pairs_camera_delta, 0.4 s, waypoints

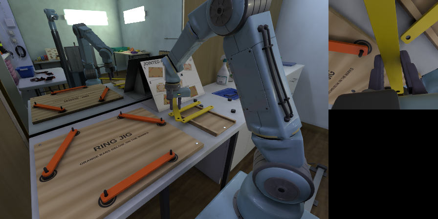R 39 -11 707, 3 90 44, 100 -5 5, 24. Base. Camera 399, -3 -90 -44

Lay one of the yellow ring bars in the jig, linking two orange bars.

position x=-56 y=+3 z=-4 rotation rx=-0.4 ry=-23.2 rz=-11.5 grip=-24 | base forward=+0 left=+0 turn_left=+0.0
